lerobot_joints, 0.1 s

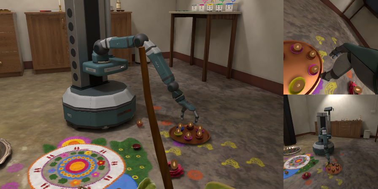R joints -9 73 72 -2 0, 733 125 155, 0 0 -100, 99 16 0, 68, tips 15 5 124, 21 88 125, 4 88 125. Torso joints 81. Base. Camera 1453 -1146 815, -63 71 -32, 75 66 0
{"j1.pos": -9.3, "j2.pos": 72.5, "j3.pos": 72.2, "j4.pos": -1.8, "j5.pos": -0.1, "grip.pos": 71, "thumb_x.pos": 15.0, "thumb_y.pos": 5.4, "thumb_z.pos": 124.2, "index_x.pos": 20.9, "index_y.pos": 88.2, "index_z.pos": 125.2, "middle_x.pos": 4.2, "middle_y.pos": 88.5, "middle_z.pos": 125.4, "t1.pos": 81.2, "forward.pos": 0.0, "left.pos": 0.0, "turn_left.pos": 0.0}

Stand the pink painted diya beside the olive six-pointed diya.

{"j1.pos": -9.3, "j2.pos": 72.0, "j3.pos": 72.6, "j4.pos": -1.7, "j5.pos": -0.1, "grip.pos": 71, "thumb_x.pos": 15.1, "thumb_y.pos": 4.9, "thumb_z.pos": 124.1, "index_x.pos": 20.9, "index_y.pos": 88.3, "index_z.pos": 125.2, "middle_x.pos": 4.1, "middle_y.pos": 88.5, "middle_z.pos": 125.3, "t1.pos": 56.4, "forward.pos": 0.0, "left.pos": 0.0, "turn_left.pos": 0.0}
